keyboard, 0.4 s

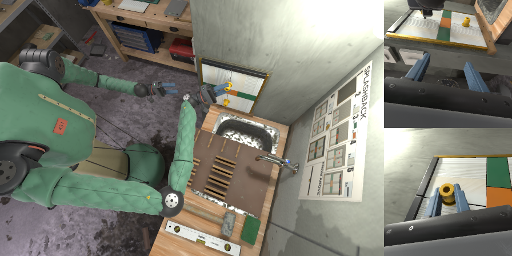R 100 736 502, 94 -30 16, 32 94 -13, 24. L -195 855 601, 100 0 0, 0 100 8, 70. Base. Camera 1053, -10 93 37, 99 10 0

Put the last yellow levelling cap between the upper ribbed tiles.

R> r1 w3 x24
